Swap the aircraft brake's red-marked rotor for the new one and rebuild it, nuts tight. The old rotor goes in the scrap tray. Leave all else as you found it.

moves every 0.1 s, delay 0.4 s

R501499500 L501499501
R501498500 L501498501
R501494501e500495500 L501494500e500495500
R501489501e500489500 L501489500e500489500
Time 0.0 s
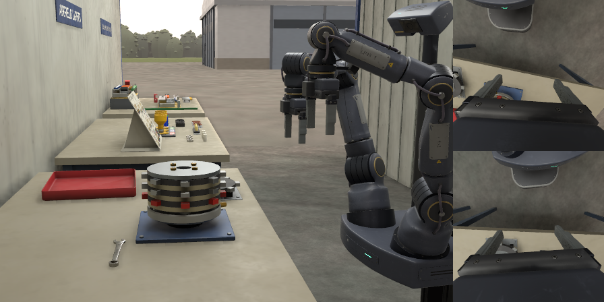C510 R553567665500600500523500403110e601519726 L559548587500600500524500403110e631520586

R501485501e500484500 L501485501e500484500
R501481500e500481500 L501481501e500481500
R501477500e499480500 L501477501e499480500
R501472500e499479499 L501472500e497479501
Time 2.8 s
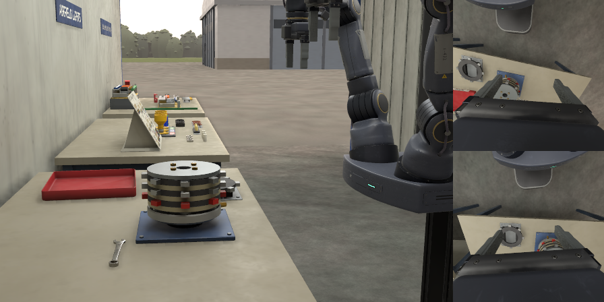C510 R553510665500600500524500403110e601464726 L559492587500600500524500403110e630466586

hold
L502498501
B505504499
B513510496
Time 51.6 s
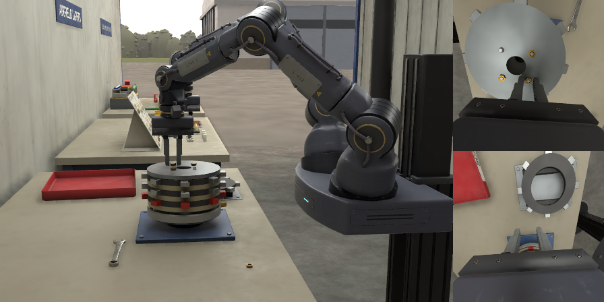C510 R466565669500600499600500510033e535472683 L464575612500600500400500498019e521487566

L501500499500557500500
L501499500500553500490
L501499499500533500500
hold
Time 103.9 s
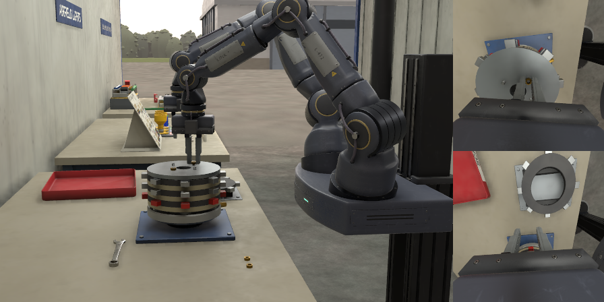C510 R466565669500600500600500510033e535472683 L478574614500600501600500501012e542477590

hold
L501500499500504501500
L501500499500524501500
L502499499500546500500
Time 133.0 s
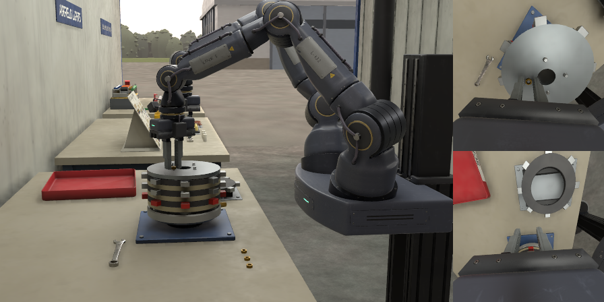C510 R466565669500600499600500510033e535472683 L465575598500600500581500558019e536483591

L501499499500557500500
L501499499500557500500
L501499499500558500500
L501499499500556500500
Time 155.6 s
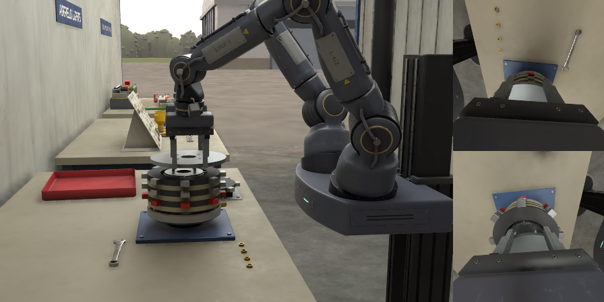C510 R474568617501600492599499510062e527473666 L479568566500600509401501490062e543471536

R522495437 L519497462
R522495437 L519497463
R522495437 L518498463
R521495438 L518498463
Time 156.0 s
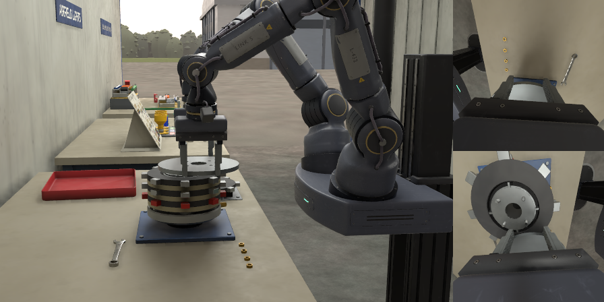C510 R481568595502600493599499510062e525474654 L487567545499600509401500490062e554468527

R521495439 L518498464
R522495438 L518498463
R522494438 L518498464
R522494439 L518498464
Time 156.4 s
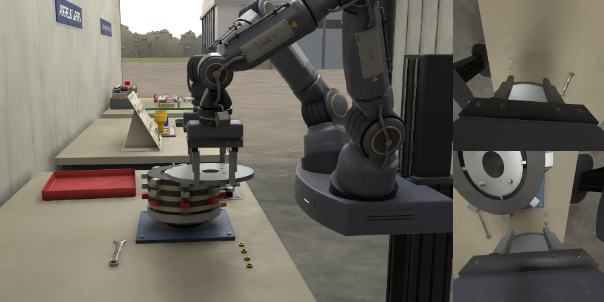C510 R489568573502600493599499510063e524476639 L495567523499600509401500490062e562467522

R521494440 L518499465
R522495439 L518500464
R522498439 L518502464
R521505442 L516509467
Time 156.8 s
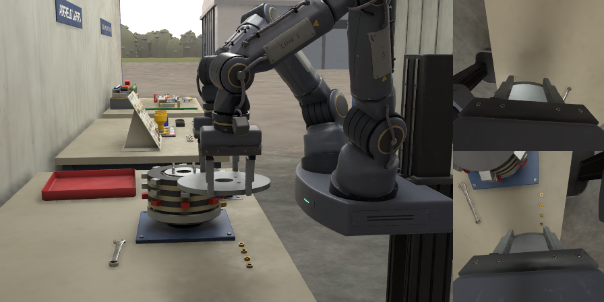C510 R497568551502600494599499511063e525482623 L502567501499600509401500489062e567468518

R520514445 L515519470
R516525454 L512530479
R512533465 L508538490
R509539475 L504545500
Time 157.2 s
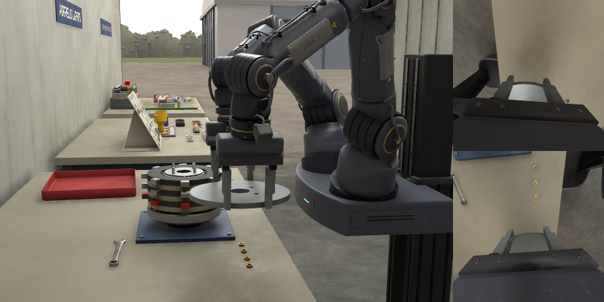C510 R504569530502600494599499511063e529491606 L510568479499600509401500489062e567470514

R506541482 L501548507
R504543487 L500549512e480524483
R503542489 L499548514
R503538490 L499545515
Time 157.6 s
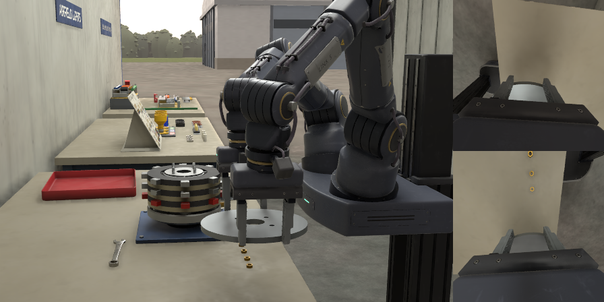C510 R510581514502600494599499511063e532506592 L516580464499600508401500489062e562477506

R503532490 L499540515
R503521490 L499528515
R502510489 L498517515
R502504489 L498511515
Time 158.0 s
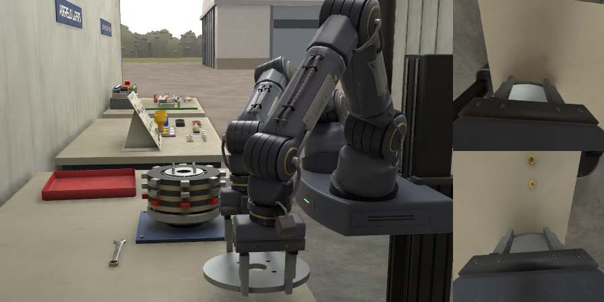C510 R511602512502600493599499511063e531517587 L516601462499600508401500489062e555486499

R502502489 L498509514
R502500489 L499506515
L499503515
hold
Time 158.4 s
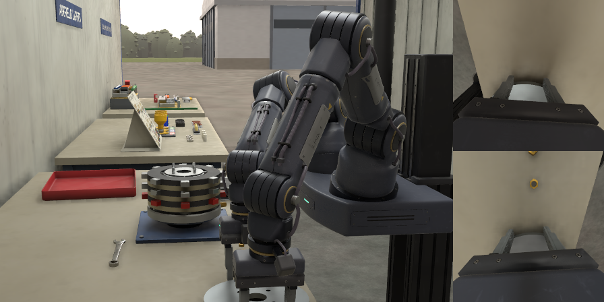C510 R511615512502600493599499511063e531524585 L517614462499600508401500489062e551494495

L498500515
R502500491 L498500514
R502500495 L499500509
R501499501 L500500504
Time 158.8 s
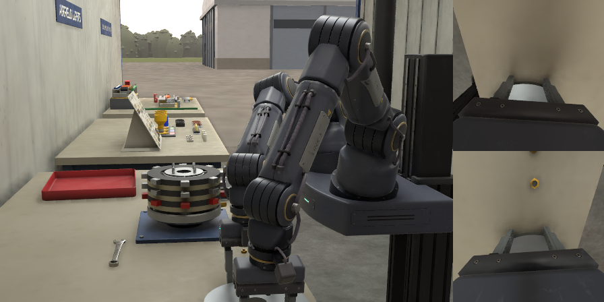C510 R511616512501600492599500511063e531525585 L517616462498600508401499489062e550496494

R501499506 L500499499
R500497510 L501497495
R499488507 L502488495
R500476503 L501476499
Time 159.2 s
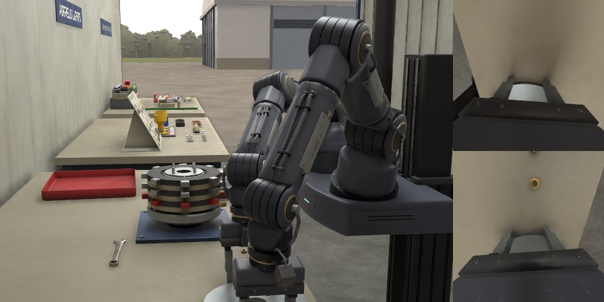C510 R511616512501600491599500511063e531524586 L517616462499600510401500489062e550496493

R501463502 L501463501
R501454501 L501453501
R502450501 L501450501
R501449502 L500450502
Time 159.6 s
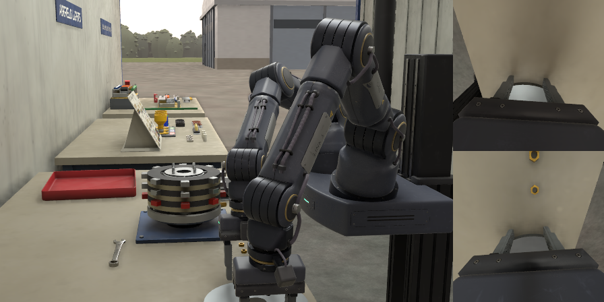C510 R511613515501599488599500511062e529519588 L517613460499599512401500490061e551497492

R499450506 L499450506
R497451511500500500471 L497450511500500500472
R493458522 L493457522
R489465533 L489466533
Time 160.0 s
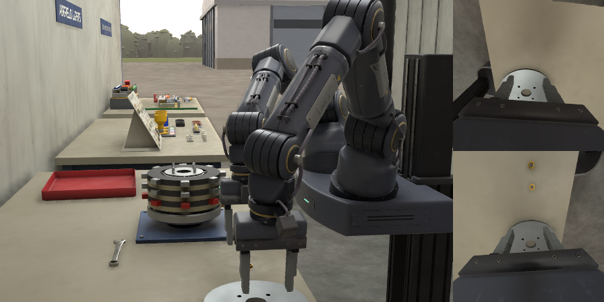C510 R511593515501599488599500511062e530508592 L517593460499599512401500490061e556486498

R486478542 L486478542
R484489547 L485489546
R483496549 L483495549
R483498549 L483498550
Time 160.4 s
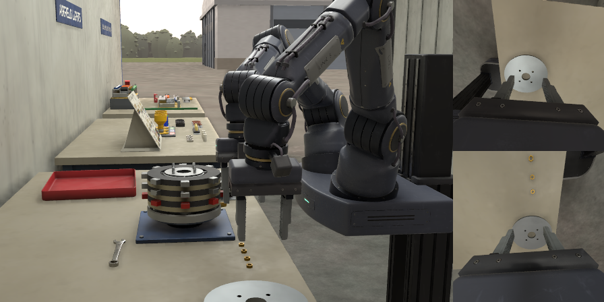C510 R508574522501599488599500511062e531496599 L514574467499599512401500490052e563476506

R484499548 L484499548
R484499549 L483499548
R484499549 L484499548
R483499549 L484499549
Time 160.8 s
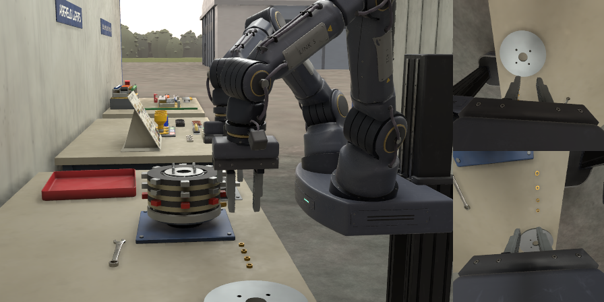C510 R501569542501599488599500511033e527484616 L507569487499599512401500490033e565471514

R483499549 L483499550
R484500549 L483499550
R484500548 L484499548e485499512
R484499549 L484500548
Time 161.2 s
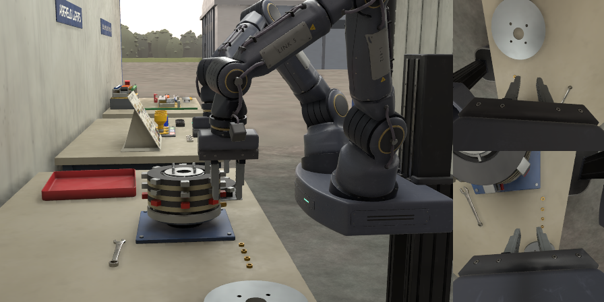C510 R494569563501599488599500511033e524478632 L499569508499599512401500489033e564469518

R484499548 L483499548
R483499548 L483499548
R483499548 L484499548
R484500549 L484499549
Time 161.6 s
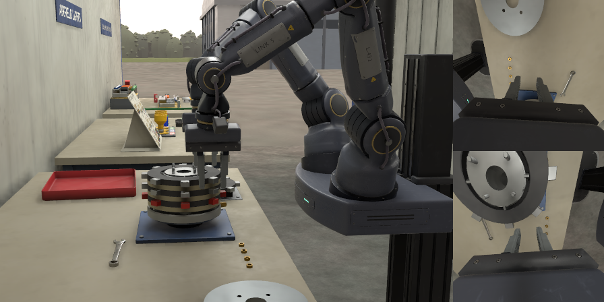C510 R486569584501599488599500511033e524474647 L492569530499599512401501490033e559468522

R484500548 L484499548
R484499548 L484499548
R484499547 L484500547
R485501543 L485501544
